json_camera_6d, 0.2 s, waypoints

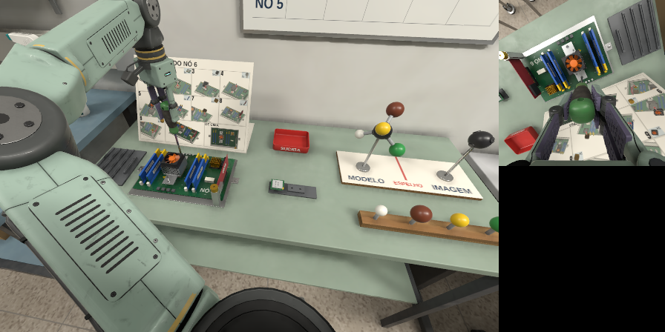R -229 -151 612, 0 70 72, -83 -40 39, 32. Base. Head 9 46. Camera 530, 0 -70 -72
{"arm": {"position": [-0.229, -0.151, 0.612], "rotation": [-0.561, 0.591, -0.579, -0.827, -0.403, 0.391], "gripper": 0.032}, "base": [0.000, 0.000, 0.000], "head": [0.151, 0.800]}

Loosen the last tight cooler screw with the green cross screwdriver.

{"arm": {"position": [-0.228, -0.156, 0.607], "rotation": [-0.992, 0.087, -0.088, -0.123, -0.712, 0.691], "gripper": 0.023}, "base": [0.000, 0.000, 0.000], "head": [0.151, 0.799]}
